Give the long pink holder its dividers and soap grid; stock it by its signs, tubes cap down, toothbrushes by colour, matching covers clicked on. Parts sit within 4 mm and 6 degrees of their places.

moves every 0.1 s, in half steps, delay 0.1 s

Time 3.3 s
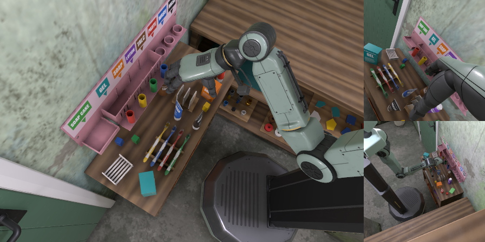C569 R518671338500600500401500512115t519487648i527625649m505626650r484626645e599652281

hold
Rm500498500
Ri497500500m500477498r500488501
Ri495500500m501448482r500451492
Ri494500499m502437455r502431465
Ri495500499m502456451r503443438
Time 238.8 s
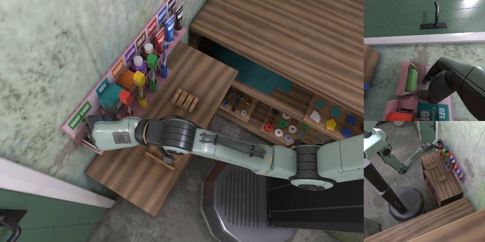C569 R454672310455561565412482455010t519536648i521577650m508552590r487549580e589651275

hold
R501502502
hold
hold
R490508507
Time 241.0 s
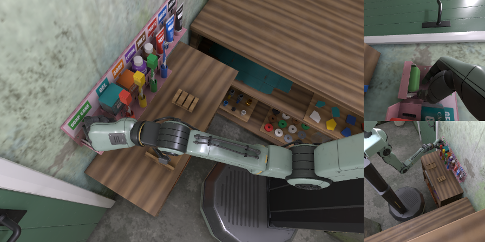C569 R452674310454561565412482455010t521536649i521577650m508552590r487549580e588651275

R554492468501494497500t499494500i499506500
R562520462503488492500
R562548462506480489500
R556568468508476488500
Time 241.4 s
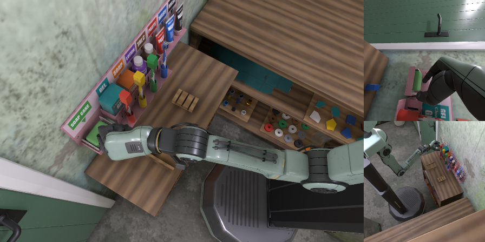C569 R465677302452562562416488447018t520530649i520582650m508553590r487549580e601652273

R545576477506476489500
R520582495505478491500
R496588515506482493500
R474584530506484495500
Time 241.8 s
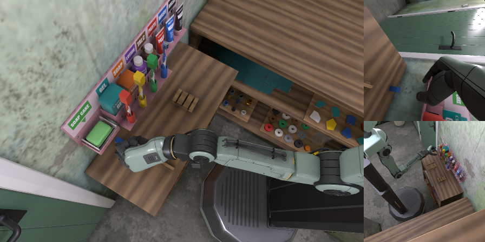C569 R470693300446562557425496434019t520530649i520582650m508553590r487549580e606653272

R463578535505486496500
R467562533504490498500
R476544524502494499500
R486526513500496500500
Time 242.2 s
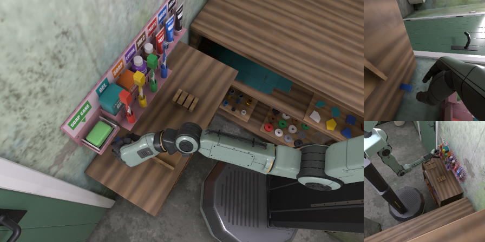C569 R463709307443561554431500428019t520530649i520582650m508553590r487549580e596652275

R494512505
R499504503
hold
hold
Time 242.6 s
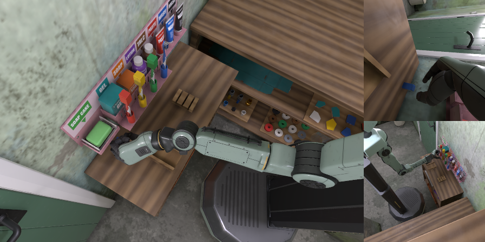C569 R461711308442561554432499427019t520530649i520582650m508553590r487549580e592651277

hold
hold
hold
R499500498
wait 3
R493520508502498499500
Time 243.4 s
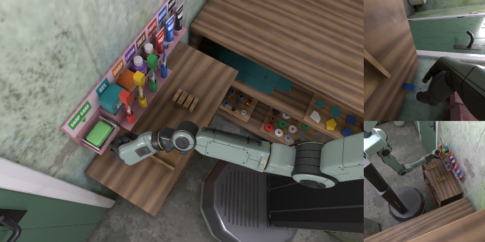C569 R461711308442561554432499427019t520530649i520582650m508553590r487549580e592651277

R486540513
R484542514500498500500
R488536512t500505500i500497500
R493520508t500508500i501494500
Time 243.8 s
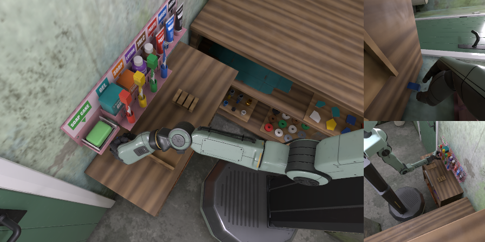C569 R458719310442561553433500426018t520530649i520582650m508553590r487549580e586650279

R497510503t500508500i501494500
R499504503t500506500i501494500
R498504501t500506500i501494500
Rt500502499i500498499
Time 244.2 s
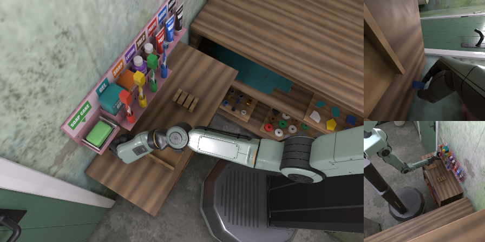C569 R458721311441561553433500426007t520538649i521576651m508552590r487549580e585650280

Rt501507498i501493498m500500498r500500498
Rt502513496i502487496m500499496r500500496
Rt502517494i503483494
R502496499i502484495m500500496r500500496
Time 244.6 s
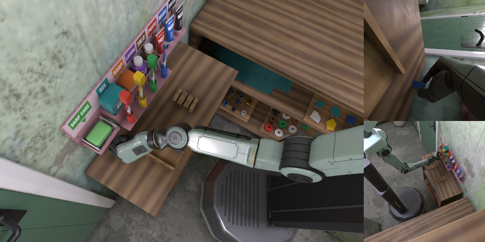C569 R458722311441561553433500426005t520540649i521574650m508552588r487549578e584650280

R511472495i502483495m500500496r500500497
R522444490m500500496r500500497
R544434486m500500496r500501497
R564436486
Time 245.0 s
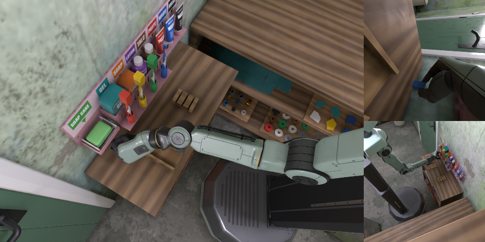C569 R461713310441561553433500426003t520541648i521575650m508552582r487549573e594652277

R576442489501502502500t501515496i503483494m500500496r500501497
R584444496
R583438508500504500500m500501497r500501497
R573430519
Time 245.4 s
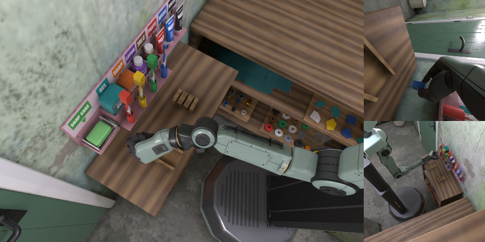C569 R476702308442561553432500426003t520541648i521574650m508552578r487550570e608653272

R561424531500504500500
R552420542
R546418547502504499500
R543416551502506499500
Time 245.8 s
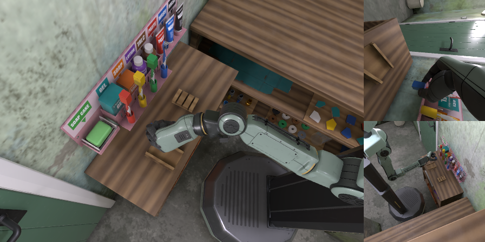C569 R491685314443561554431499428004t520541649i521574650m508553577r487551568e618652266

R541416551
R540416552500504500500
R539416555500504500500
R536416554499504498500
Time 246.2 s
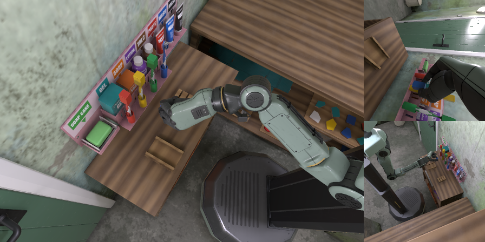C569 R502664326445561556429500430004t520541649i521574650m508553577r487551568e615652266

R531416556499506498500
R524414562
R511418567502504499500
R496422572502504499500
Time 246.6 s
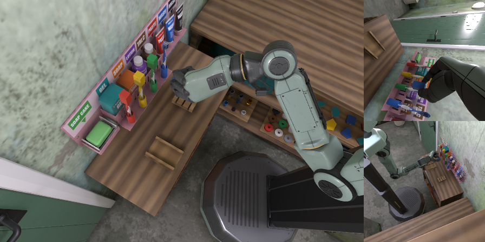C569 R509646339446562558427500432004t520541649i521574650m508553577r487551568e604653276

R475430575
R460442576500502500500
R458466561500504500500
R464488541
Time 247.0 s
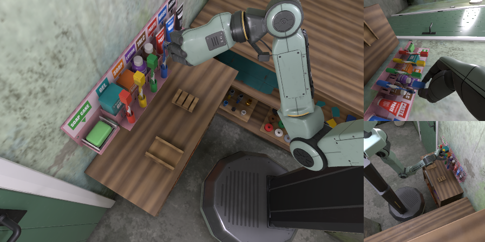C569 R504633354447562559426500433004t520541649i521574650m508553577r487551568e593650291

R476500520
R488504508
hold
hold
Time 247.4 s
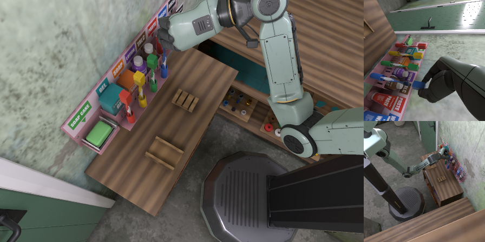C569 R498632360448562559425500434004t520541649i521574650m508553577r487551568e589648296

R503502501499490503500
R503502503497480503500t502516495m500501499r500501499
R505502506497478503500
R505502506497480503500
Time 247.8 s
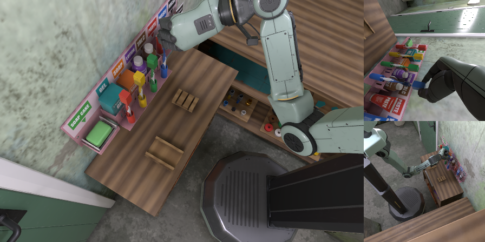C569 R498632360443561555430499429004t520541649i521574650m508554576r487551568e589648298

R503504503498488501500
R500506500
R499510498500500500500
R500510500
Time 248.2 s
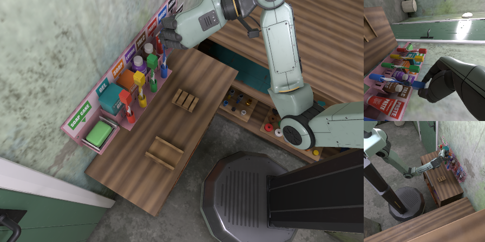C569 R499633360437561548437497423004t520541648i521574650m508554576r487552567e589647301

R500510500
R500510500
R500514500
R500516500
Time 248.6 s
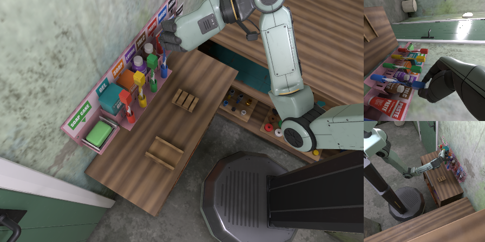C569 R499636360437561548437497423004t520541649i521574650m508554576r487552567e590647300

hold
hold
hold
R500512500
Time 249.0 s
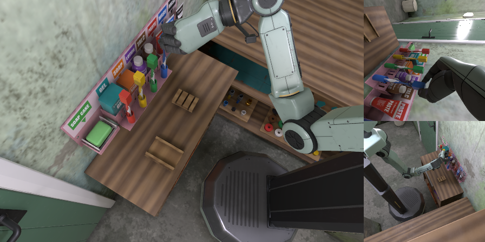C569 R499638360437561549437497423004t520541649i521574650m508554576r487552567e590648299

R500524500
R498526501
R498522501
R500516500
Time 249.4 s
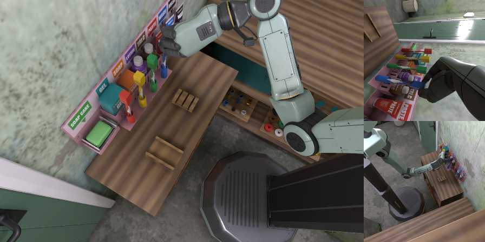C569 R498642360437561548437497423004t520541649i521574650m508554576r487552567e591648297

R500512500
Rt503516495
R500504500
R498492501
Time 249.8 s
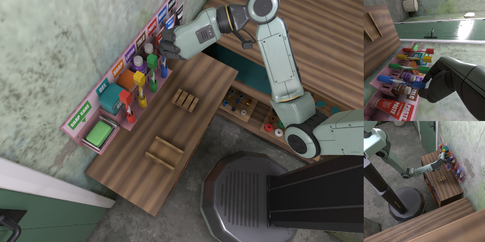C569 R498644360437561549437497423004t519541648i521574650m508554576r487552567e592649296

R498482501
R500482500
hold
hold
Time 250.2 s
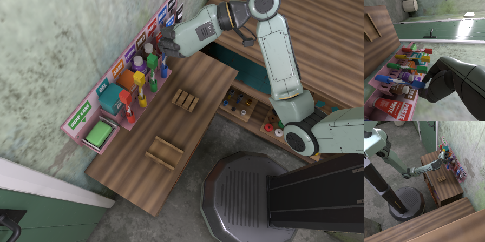C569 R498641361438561549437497423004t520541648i521574650m508554576r487552567e591648297

hold
R498500501
R498502501500498500500
R500508500501496502500
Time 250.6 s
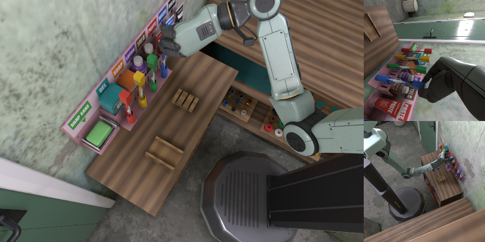C569 R498641361437561549437497423004t520541648i521574650m508554576r487552567e591648297

R503514501501496502500
R502512499501496502500
R500506500t502512497i501487496
R500504500t501504499i501496499
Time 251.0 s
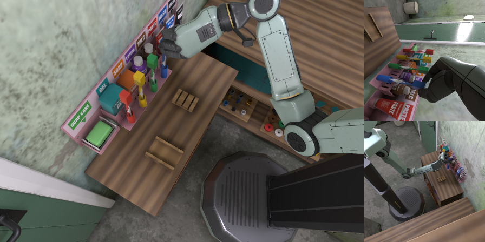C569 R498643361435560547439497421004t520541648i521574650m508554576r487552567e592648297

Rt500499500i500501500
hold
Rt500499500
Ri500501500
Rt501497500i500503500
Rt500492500i499506500m500498503r500499504
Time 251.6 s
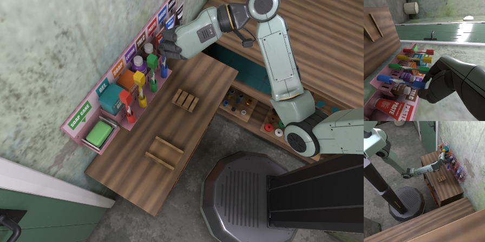C569 R498644361435560547439497421008t520539649i521577650m508554576r487552567e592648297

Rt500493500i499504500m500499504r500498506
Ri499501500m500498509r500499506
Rt500499500m500500509r500499507
Rr500499506
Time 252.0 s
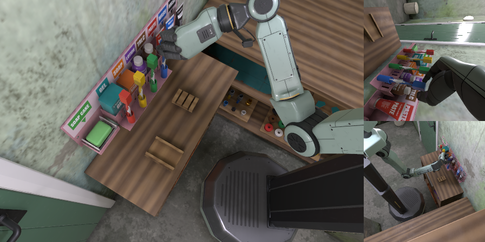C569 R498644361435560547439497421016t520532649i520581650m508552581r487550573e592648297

R502496499m500501504r500499505
R508480494m500500503
R516464488t500499500i500501500
R536458477t500496500i500504500
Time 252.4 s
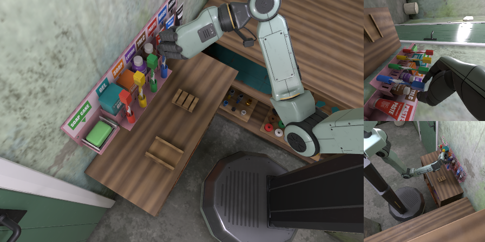C569 R499642360435560547439497421016t520531649i520581650m508552588r487549579e592648297

R554462468t500492500i500508500
R568470462t500490500i499510500
R575480457t500489500i499511500
R566486461t500489500i500510499
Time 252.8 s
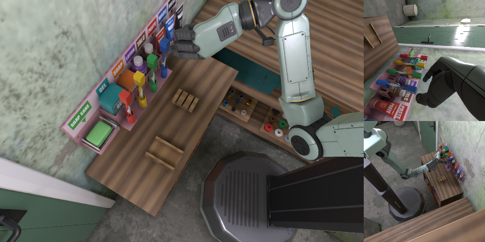C569 R512633352435560547439497421030t520522649i520591651m508552589r487549580e598650292

R549490473t500489500i500510500
R528496485t500489500i500510500
R514500491t500489500i500511500
Rt500489500i500511500
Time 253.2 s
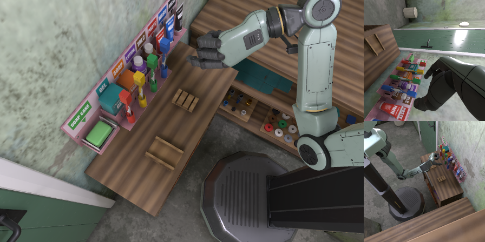C569 R522631347435560547439497421051t519508649i520604650m508552589r487549580e601651288

R502500499t500489500i500511500
Rt500489500i500509500
Rt500490499i500509499
Rt500492498i500507498
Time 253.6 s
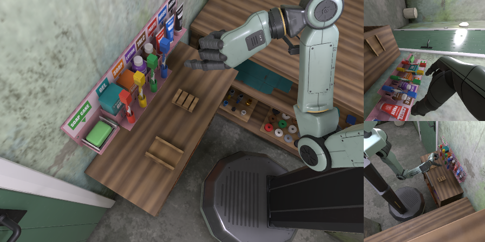C569 R522631347435560547439497421071t519495649i519618650m508552589r487549580e601651288

hold
hold
hold
hold
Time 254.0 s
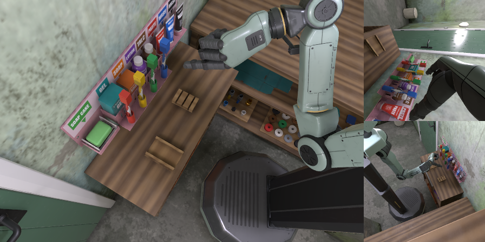C569 R522631347435560547439497421081t519487647i519622649m508552589r487549580e601651288

hold
hold
hold
hold
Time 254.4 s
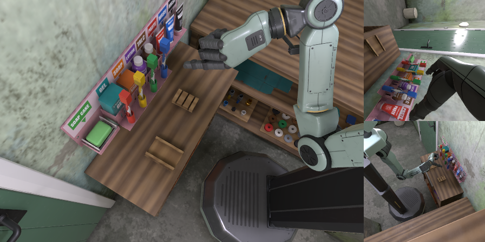C569 R522631347435560547439497421081t519487647i519622649m508552589r487549580e601651288

hold
hold
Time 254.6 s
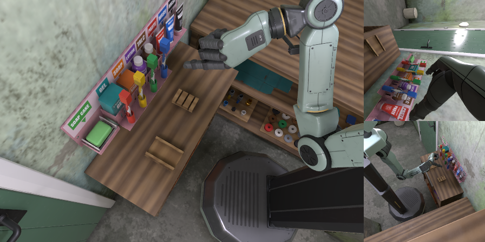C569 R522631347435560547439497421081t519487647i519622649m508552589r487549580e601651288

hold
hold
hold
hold
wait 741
done
